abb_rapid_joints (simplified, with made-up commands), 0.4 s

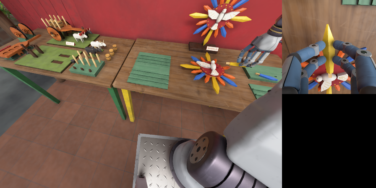R joints 34 33 86 0 62 151, 813 -344 957, -1 0 -100, -100 9 1, 14, tips 18 -14 145, 18 16 145, -18 14 145, -18 -14 146. Torso joints 339. Base. Camera 306 197 1299, 56 6 -83, 10 -100 0
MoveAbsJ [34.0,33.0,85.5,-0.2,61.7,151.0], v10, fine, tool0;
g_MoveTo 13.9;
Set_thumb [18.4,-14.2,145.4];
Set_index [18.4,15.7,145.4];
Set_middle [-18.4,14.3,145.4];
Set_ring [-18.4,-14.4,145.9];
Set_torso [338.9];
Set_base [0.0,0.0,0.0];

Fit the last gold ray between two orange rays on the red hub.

MoveAbsJ [37.7,37.0,86.9,-0.1,55.6,150.5], v200, fine, tool0;
g_MoveTo 0.0;
Set_thumb [18.4,6.3,134.8];
Set_index [18.4,-14.8,128.9];
Set_middle [-18.4,-16.2,128.0];
Set_ring [-18.4,18.2,127.5];
